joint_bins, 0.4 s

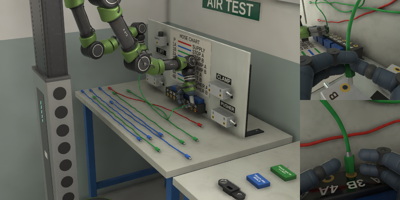R joints -13 22 63 -24 -95 -83, 553 -124 896, -14 24 -96, -4 97 25, 24, tips 0 -21 129, 12 19 130, -12 20 131. L joints 15 12 95 9 -108 -103, 524 219 1037, 1 -74 -67, 3 67 -74, 0, tips 0 8 129, 12 1 126, -12 -12 132. Torso joints 791. Base. Camera -659 -2025 1776, 44 83 -35, 88 -47 -1

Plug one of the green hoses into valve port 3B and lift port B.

125 106 156 122 148 141 48 128 128 128 128 128 128 128 128 128 128 128 128 128 128 128 0 128 128 128 128 128 128 128 128 128 128 128 128 128
